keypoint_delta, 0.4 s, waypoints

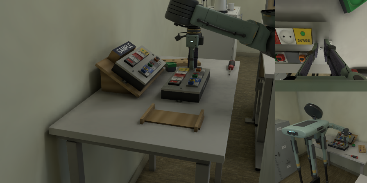R 251 402 1426, 0 100 0, 32 0 95, 17. Base. Camera 464, -1 35 94, 100 1 0

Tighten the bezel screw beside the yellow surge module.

R501502493535501506468500496 B500500500
